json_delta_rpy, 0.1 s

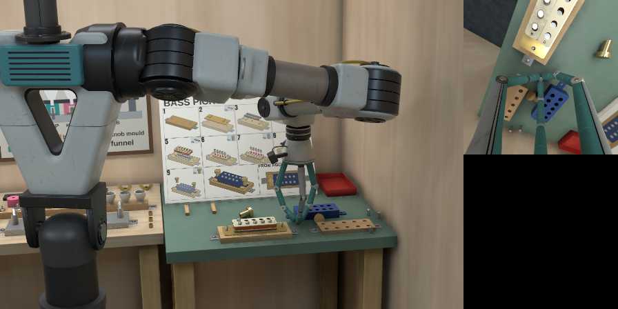R 506 -399 20, 0 0 -100, 97 25 0, 5, tips 0 -8 199, 8 5 199, -8 4 199. Base. Camera -1154 -473 653, 95 13 -27, 13 -99 -3

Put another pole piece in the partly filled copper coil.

{"arm": {"position": {"x": -3.0, "y": 5.0, "z": 14.2}, "rotation": {"roll": -0.5, "pitch": 0.3, "yaw": -1.5}, "grip": 0.01}}
